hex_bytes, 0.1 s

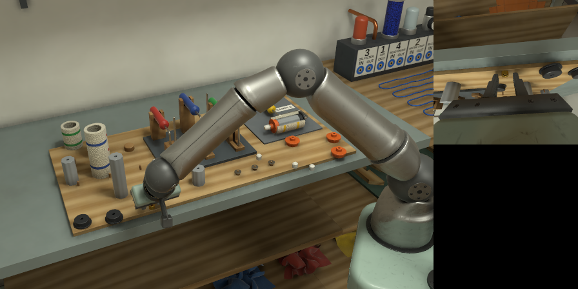R -182 794 968, -25 80 55, -91 0 -41, 32. Base. Camera 825, -1 54 84, 100 1 0

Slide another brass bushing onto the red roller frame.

800800800800800800B67800800800
